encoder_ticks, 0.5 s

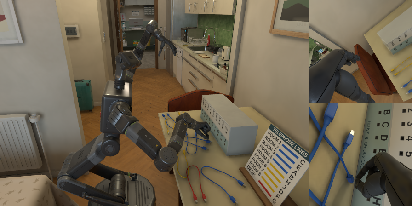R joints 63 41 -60 115 23 -69 -5, 583 -156 825, 59 -40 -70, 56 83 0, 0, tips 16 41 121, 17 53 122, 7 44 71, -10 40 63, -21 39 57. L joints 155 52 -83 88 101 -112 38, 399 298 1266, 0 0 -100, -100 0 0, 96, tips 15 12 123, 21 -106 124, 4 -106 125, -13 -107 122, -28 -104 102. Torso joints 180. Base. Camera 136 -1223 1557, 10 91 -40, 99 -11 -2
2766,2520,1368,3361,2313,1263,1991,0,16,41,121,17,53,122,7,44,71,-10,40,63,-21,39,57,3810,2643,1108,3045,3197,773,2484,96,15,12,123,21,-106,124,4,-106,125,-13,-107,122,-28,-104,102,180,0,0,2048

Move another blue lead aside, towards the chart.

2740,2518,1335,3362,2225,1282,2018,9,15,29,125,15,64,126,7,44,73,-10,40,66,-21,39,59,3810,2643,1108,3045,3197,773,2484,96,15,12,123,21,-106,124,4,-106,125,-13,-107,122,-28,-104,102,180,0,0,2048
